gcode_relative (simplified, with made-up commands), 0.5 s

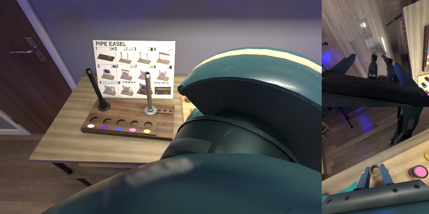R -177 -568 76, -19 58 -79, 95 31 0, 29. L 376 180 337, 0 0 -100, 0 -100 0, 110. Base. Head -56 48. Camera 73 -65 582, 37 -55 -74, -83 -56 0

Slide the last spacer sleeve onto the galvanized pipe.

T1 G91 G1 X108.6 Y-9.6 Z64.6 A-0.2 B0.0 C-3.4 S0.0
